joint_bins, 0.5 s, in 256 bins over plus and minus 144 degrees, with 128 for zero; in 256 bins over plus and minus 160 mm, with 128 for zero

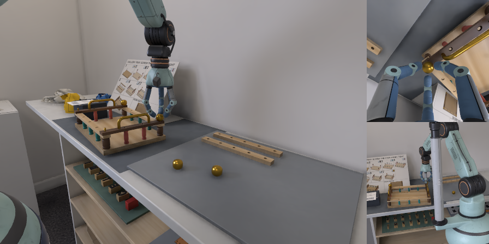R joints -20 29 97 -3 46 -83, 475 179 102, 0 1 -100, -26 97 0, 30, tips 0 -23 147, 20 12 147, -20 12 147. Torso joints 280. Base. Camera 33 -362 284, 69 66 -30, 70 -71 3

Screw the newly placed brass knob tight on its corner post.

128 129 128 128 127 77 54 128 128 128 128 128 128 128 128 128 128 128 128 128
